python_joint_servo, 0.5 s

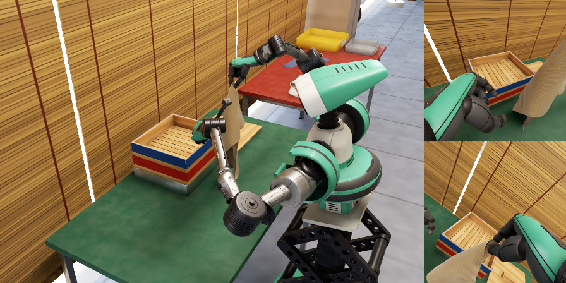R joints 132 38 -71 111 82 -91 68, 444 -29 459, 25 13 -96, 95 15 27, 0, tips 14 39 125, 17 53 126, 7 45 63, -10 43 56, -22 42 51. L joints 123 81 -89 129 104 -54 57, 438 141 315, -6 -61 -79, -99 12 -2, 25, tips 15 -19 124, 15 -75 125, 6 -44 74, -10 -40 66, -22 -39 60. Torso joints 213. Base. Camera -245 1289 1095, 44 -74 -51, -86 -51 -1
right.servo_j([2.299, 0.657, -1.234, 1.938, 1.430, -1.593, 1.184])
right.gripper.move(0.000)
right.move_thumb(0.014, 0.039, 0.125)
right.move_index(0.017, 0.053, 0.126)
right.move_middle(0.007, 0.045, 0.063)
right.move_ring(-0.010, 0.043, 0.056)
right.move_little(-0.022, 0.042, 0.051)
left.servo_j([2.143, 1.418, -1.560, 2.245, 1.812, -0.950, 0.990])
left.gripper.move(0.025)
left.move_thumb(0.015, -0.019, 0.124)
left.move_index(0.015, -0.075, 0.125)
left.move_middle(0.006, -0.044, 0.074)
left.move_ring(-0.010, -0.040, 0.066)
left.move_little(-0.022, -0.039, 0.060)
torso.move(0.213)
base.move(0.000, 0.000, 0.000)

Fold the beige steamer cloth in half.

right.move_thumb(0.016, 0.057, 0.119)
right.move_index(0.019, 0.036, 0.119)
right.move_middle(0.007, 0.044, 0.063)
right.move_ring(-0.011, 0.043, 0.056)
right.move_little(-0.021, 0.042, 0.051)
left.move_thumb(0.016, -0.018, 0.124)
left.move_index(0.015, -0.074, 0.125)
left.move_little(-0.021, -0.039, 0.059)
